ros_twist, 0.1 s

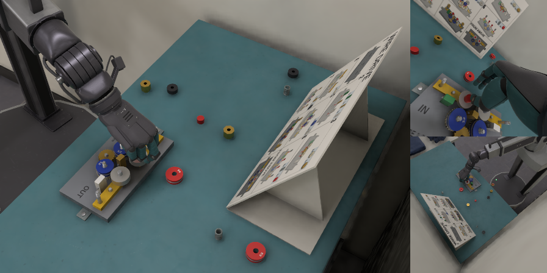R 702 -30 70, 0 0 -100, 99 16 0, 20, tips 15 30 122, 24 65 123, 6 65 123, -8 31 78, -18 32 70. Base. Camera 1211 -422 890, -41 48 -77, 75 66 1

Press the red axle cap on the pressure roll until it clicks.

twist: {linear: {x: -0.005, y: -0.001, z: -0.025}, angular: {x: 0.00, y: 0.00, z: 0.00}}
gripper: {position: 0.020}
thumb: {thumb_x: 0.000, thumb_y: 0.000, thumb_z: 0.000}
index: {index_x: 0.000, index_y: 0.000, index_z: 0.000}
middle: {middle_x: 0.000, middle_y: 0.000, middle_z: 0.000}
ring: {ring_x: 0.000, ring_y: 0.000, ring_z: 0.000}
little: {little_x: 0.000, little_y: 0.000, little_z: 0.000}
cmd_vel: {linear: {x: 0.000, y: 0.000}, angular: {z: 0.00}}
